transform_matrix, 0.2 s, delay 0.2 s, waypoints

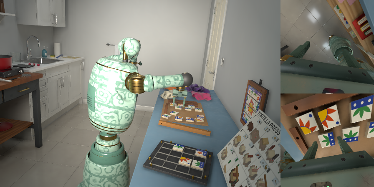R 552 -61 37, 0 0 -100, 81 -59 0, 66. L 320 340 166, 0 0 -100, 0 -100 0, 110. Base. Camera -489 -1419 569, 44 86 -26, 90 -44 7
right matrix: 0.592 0.806 0.003 0.552 0.806 -0.592 -0.002 -0.061 0.000 0.004 -1.000 0.037; gripper: 0.066
left matrix: 1.000 0.001 0.001 0.320 0.001 -1.000 0.001 0.340 0.001 -0.001 -1.000 0.166; gripper: 0.110
base: 0.000 0.000 0.000

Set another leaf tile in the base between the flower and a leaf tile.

right matrix: 0.598 0.802 0.002 0.551 0.802 -0.598 0.001 -0.061 0.002 0.001 -1.000 0.026
left matrix: 1.000 0.001 -0.001 0.320 0.001 -1.000 0.000 0.340 -0.001 0.000 -1.000 0.166
base: 0.000 0.000 0.001
